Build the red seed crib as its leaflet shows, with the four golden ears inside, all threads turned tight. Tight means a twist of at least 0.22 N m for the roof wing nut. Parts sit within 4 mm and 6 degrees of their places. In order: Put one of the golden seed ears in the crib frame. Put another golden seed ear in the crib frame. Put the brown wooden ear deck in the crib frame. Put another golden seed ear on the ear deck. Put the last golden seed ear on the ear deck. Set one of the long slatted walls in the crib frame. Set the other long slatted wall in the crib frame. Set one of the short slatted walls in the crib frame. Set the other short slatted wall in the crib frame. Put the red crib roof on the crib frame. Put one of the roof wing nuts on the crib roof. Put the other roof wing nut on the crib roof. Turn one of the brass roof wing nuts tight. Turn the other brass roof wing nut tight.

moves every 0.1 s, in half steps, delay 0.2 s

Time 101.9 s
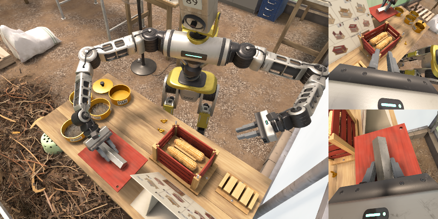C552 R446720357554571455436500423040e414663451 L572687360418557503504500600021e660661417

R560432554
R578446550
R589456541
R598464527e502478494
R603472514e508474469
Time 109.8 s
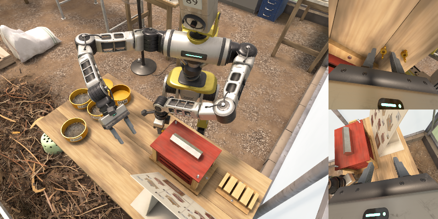C552 R464698362550570450430500429056e412654457 L497755408500600500529500596039e561679382

hold
hold
L500498500500498500460
hold
L500500500
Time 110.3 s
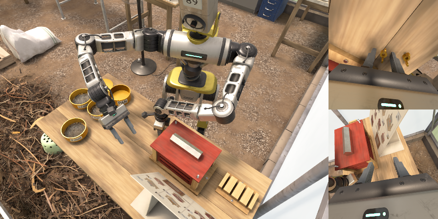C552 R465698362550570450430500429056e412654457 L497757408500600500528500596034e561679382

hold
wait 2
R505516516500498500500
R509534535500494500500
R515552554500484500500
R520562572502474501484
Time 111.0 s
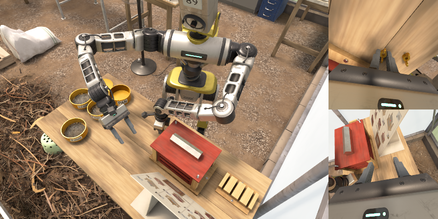C552 R465701364551570451431500428056e411656459 L497757408500600500528500596018e561679382

R520564583500470500500e491520539
R520562589500468500500e494514542
R519560593501468498500
R520558596501466498500
R521556594500466500500
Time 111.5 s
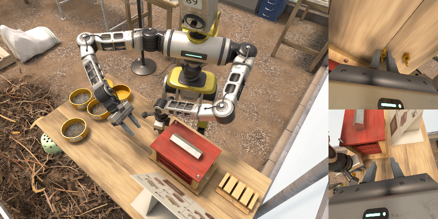C552 R471718386562571465451500413040e410661470 L497757408500600500528500596018e561679382

R525558593502468501500
R535562596502466501500
R550576606506462502500
R571578601506462500500 L492500487515480505500
R560550559499472502500
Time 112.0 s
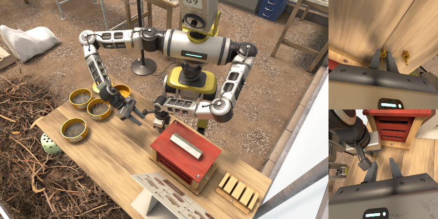C552 R477732411570570486480501402040e410665477 L497757409499600494534506594018e560679383

R547532541499480502500e503512465
R538522530500484500500e503506465 L496494501
R534524524e504508463 L496480501
R530524523509488503500e503512465 L494464500
L475448498
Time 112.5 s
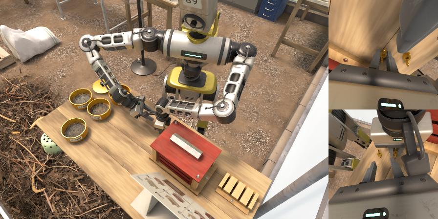C552 R487740421572569495496496400040e410666473 L498758408498600497530503595018e562679382

L457432496
L441408493
R500500500500500500500 L500502500500500500500
R504506506 L501514504501500504500
R508510494
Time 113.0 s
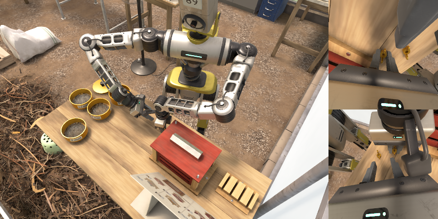C552 R486738420572568490494492400040e410665478 L499753407505600495531503595018e560676382

hold
hold
R487500508
R474500514
R459500520
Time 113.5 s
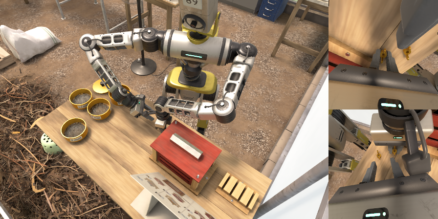C552 R487739420572569492495494400040e410666476 L501755407505600497530502595018e561677382

R449500525
R436500531
R426498536
R429500535
R438500532
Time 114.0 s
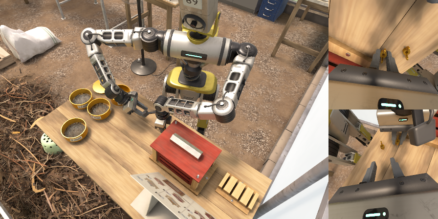C552 R473739427572569493495494400040e411662490 L501755407505600496530502595018e561677382

R454500524500500500500
R471500516
R487500506
R496500501
hold
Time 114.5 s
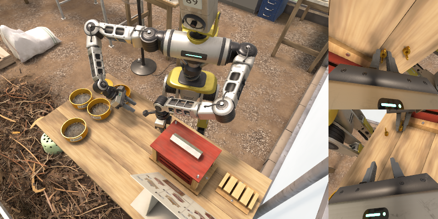C552 R460739434572569493495494400040e413660498 L501755407505600496531502595018e561677382

hold
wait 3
R503502499
hold
hold
hold
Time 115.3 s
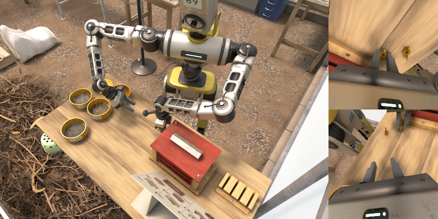C552 R460739434572569493495494400040e413660497 L501755407505600496531502595018e561677382

L500482500
L500466500
L494464498
R503500499 L484464497
R515502494 L471454492
R531504490502498501500 L460438482
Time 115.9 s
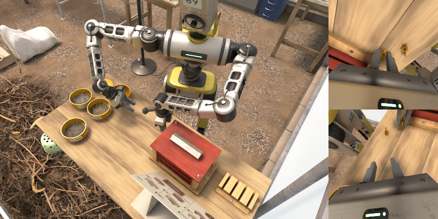C552 R460739434572569493495494400040e413660497 L500748407505600496531502595018e560673381

R550506483504496501500 L458426469
R567508477504496501500 L462420455
R577510473504496501500 L474420440
R579512474504496501500 L488424430
R572510476503496503500e497520427 L506434422
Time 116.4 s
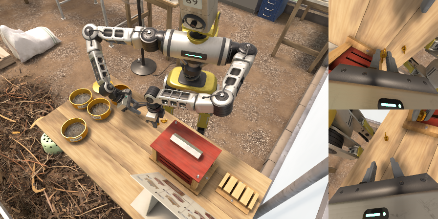C552 R473741430572570497498497400040e410664486 L490729399505600496531502595018e556662382

R562508479503498503500e501512430 L518442417
R546504484502498501500 L531450416
R529502491502498501500 L540458414
R513502494 L548468415
L553474414500500500500
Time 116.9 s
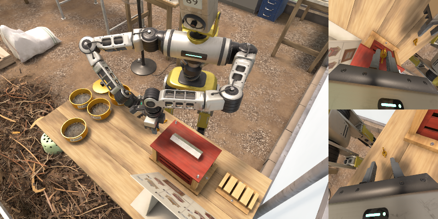C552 R490743424570571501502500400040e410668470 L494712376505600497531502595018e564654378

L558480416501502503500
L561486420502502505500
L565494421504502506500
L568500424504504506500
L571504427
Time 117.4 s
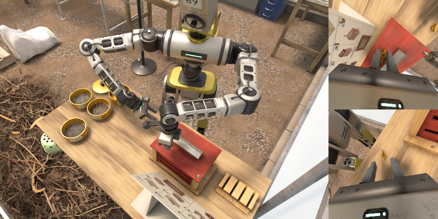C552 R491743423570571501502500400040e410668469 L509706353502600498532501595018e579653374

L573510430
L571516435500500500500
L566520444
L550518460
L531514477
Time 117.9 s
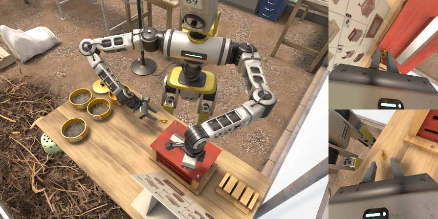C552 R491743423570571501502500400040e410668469 L529709334500600500533500594018e590656373

L514508490
hold
hold
hold
L500510500
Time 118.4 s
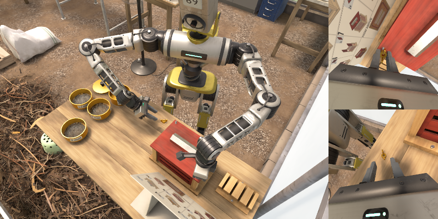C552 R491743423570571501502500400040e410668469 L535711329500600500533500594018e592657373

L500520500
L500522500
L498516499
L498514499
L500514500
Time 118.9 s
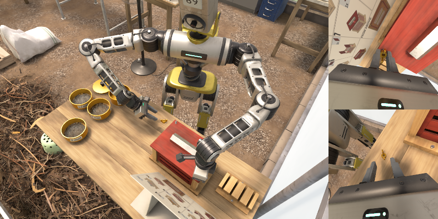C552 R491743423570571501502500400040e410668469 L535716329500600500533500594018e592659373

hold
hold
L500502500500546500500
L500502500500586500500
L500502500500562500500
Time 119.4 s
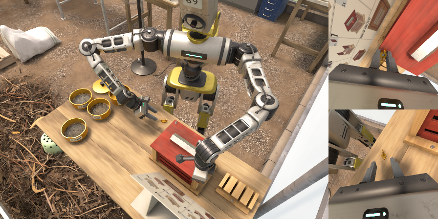C552 R491743423570571501502500400040e410668469 L535717329500600500546500589018e592660373

hold
hold
hold
R511512499 L500502500500500500526
R523524500500498500500
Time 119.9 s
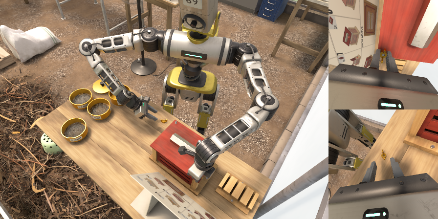C552 R491743423570571501502500400040e410668469 L535717329500600500569500573018e592660373

R532532500500496500500
R535536502
R534534501500498500500
R530530500
R525524502
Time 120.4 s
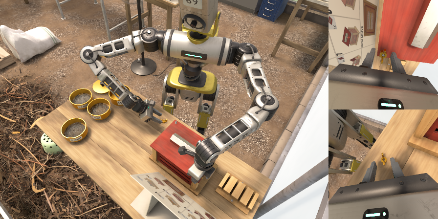C552 R499752423570571503504500400040e413674459 L535718329500600500569500573044e592660373

R516518501
R508508501
hold
hold
R500500500500500500460
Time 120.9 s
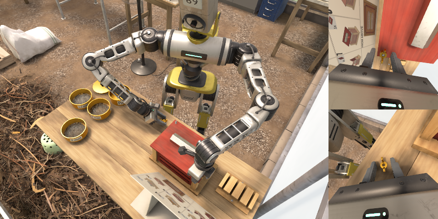C552 R503756424570571503504500400040e414677455 L535717329500600500569500573044e592660373

hold
hold
hold
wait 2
R500480500 L500486500
R500458500500498500500 L500470500
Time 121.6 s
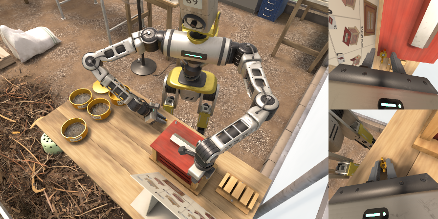C552 R503756424570571503504500400018e414677455 L535717329500600500569500573044e592660373

R503436499500488500500e494468500 L500462500
R508420501501478498500e496466492 L500464500500500500503
R514410496501472498500e500466483
R518406491500468500500 L500500500
R523408482500468500500
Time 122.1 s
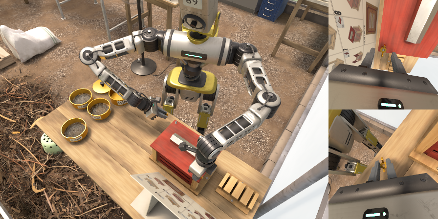C552 R505737423569571513518500402018e413668454 L535709329500600500568500573047e592656373

R526414473500470500500
R526420460500470500500
R528428450501470498500
R526444443501472498500e546478423
R523462438500474500500e550484428
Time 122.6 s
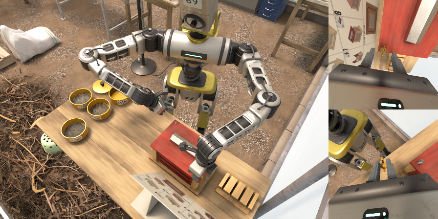C552 R512714414562571533547500412018e420661438 L535710329500600500569500573047e592656373

R520480435500476500500e555494432
R516496436500480500500
R509506450500486500500
R505510468500492500500
R503506484
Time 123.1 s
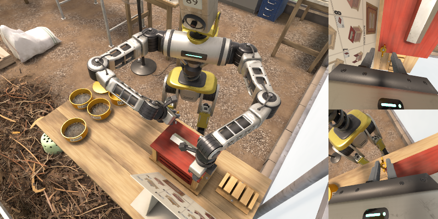C552 R516709398554571546564501423018e434660421 L535710329500600500569500573047e592656373

hold
hold
hold
R500502500499500504500
R500502500498500506500
hold
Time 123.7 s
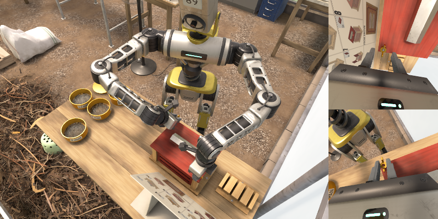C552 R517710396553571546565501424018e435660419 L535710329500600500569500573047e592656373

hold
R499510502
R499518502
R500520500
R501518498
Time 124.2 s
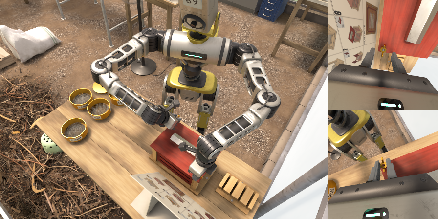C552 R517711396551572546565502424018e436661419 L535710329500600500569500573047e592656373

R500514500
R500512500
hold
hold
hold
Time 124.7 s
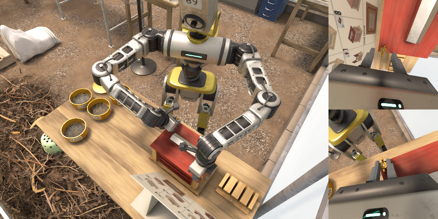C552 R517715396552572546565501424018e436662419 L535710329500600500569500573047e592656373

R500504500500516500500
R501504498500532500500
R501504498500536500500e472490526
R501504498501536503500
R501504498501538503500
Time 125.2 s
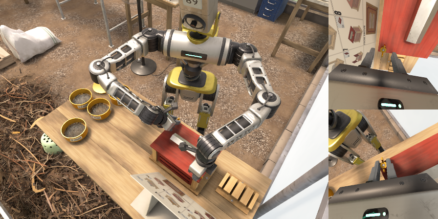C552 R517715396560572535550501413018e431661423 L535710329500600500569500573047e592656373

R501504498500534500500
R500502500502520501500
R500502500502508501500
hold
hold
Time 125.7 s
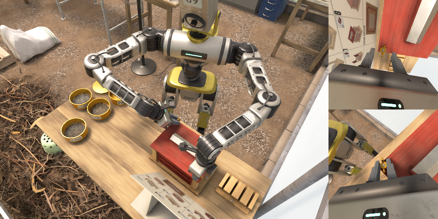C552 R517715395566572521529501404018e426660429 L535710329500600500569500573047e592656373

R500502500502500501526
hold
hold
hold
R499500502497500508496
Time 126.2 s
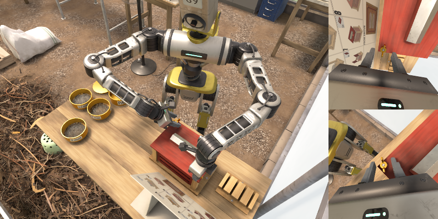C552 R517715395566572521529502404044e426660428 L535710329500600500569500573047e592656373

R497500501493500521500
R496498501490500530500 L500500500
R496498501489500532500
R497498501490500530500
R497498501490500530500
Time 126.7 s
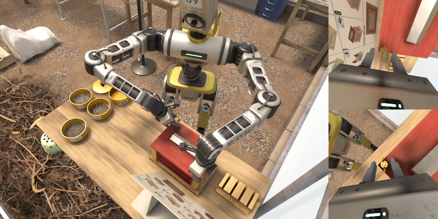C552 R516715396550585516528501404040e430651425 L535710329500600500568500573047e592656373

R497498501491500533500
R496498501491500533500e543446479
R497498501490500530500
R497496501490500530500
R496496501490500530500 L496506499500500500493
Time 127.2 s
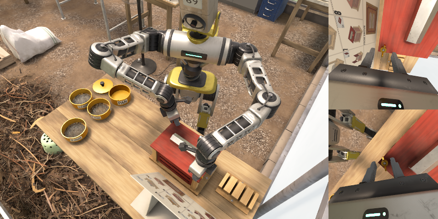C552 R516715396523597507528501404040e440638419 L535710329500600500569500573047e592656373

R497498501490500530500 L494522494
R497500501493500525500 L494526494
L496514499
R500500500499500502500 L498502499
hold
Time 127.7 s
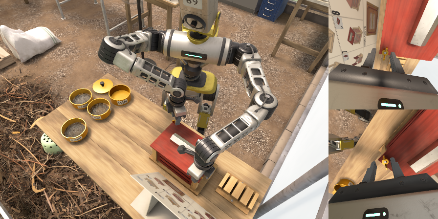C552 R515714396499600500528500404040e452630415 L534714328500600500569500573040e590658373

hold
R500500500
hold
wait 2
R480500502 L510500482
R464500507 L516500465
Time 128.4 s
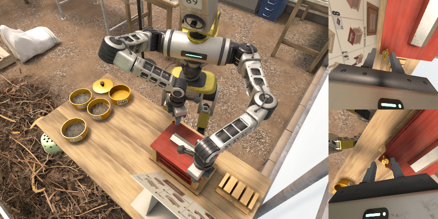C552 R515714396500600500528500404040e452630415 L534714328500600500569500573040e590658373

R465500516 L502502463
R476500526 L486500468
R495500534 L473500480
R513500536e513486500 L461500495
R530500529 L458500513
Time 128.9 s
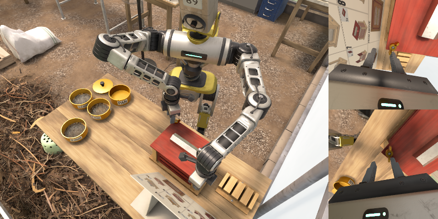C552 R508714400500600500528499404040e445629420 L534714320500600500568500573040e580659374

R542500519 L463498528
R546500503 L474498538
R539498486 L493500540
R522500472 L514500532
R506500464 L528500522
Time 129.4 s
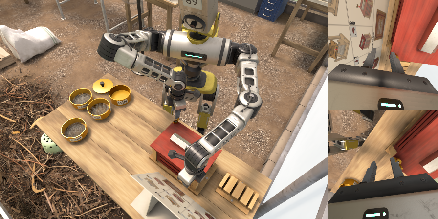C552 R517714405499600500527500404040e454628415 L525714326500600500569500573039e580659374

R486500466 L536500506
R468500470 L542500489
R458500481 L535500472
R454500497 L526502460501498498500
R461500514 L507502460
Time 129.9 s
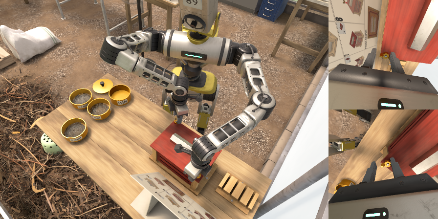C552 R515714397500600500528500404040e450630416 L533714328499600500569500573039e590659373

R476500528e479488518 L488500466
R495500534 L471498480
R513502536 L461500495
R529502531 L458500513
R542500519 L463500528
